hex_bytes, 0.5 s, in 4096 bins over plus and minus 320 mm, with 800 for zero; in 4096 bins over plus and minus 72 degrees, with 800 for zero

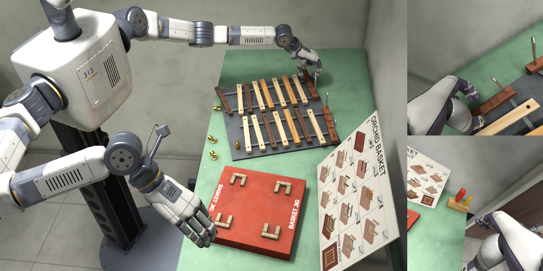R -129 770 514, 0 100 0, 87 0 -50, 96, tips 15 -12 123, 21 106 124, 4 106 125, -13 107 122, -28 104 102. L 301 1112 1427, -1 100 0, -100 -1 -8, 32, tips 15 -24 124, 23 -70 126, 6 -71 125, -10 -40 66, -21 -39 60. Base. Camera 1198, -9 70 71, 99 12 0

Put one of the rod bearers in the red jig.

7F87FE8018008008000008008008008008008008008008008008008008008008007FA7F385D8018007F0AAB800800800800800800800800800800800800800800800800800800
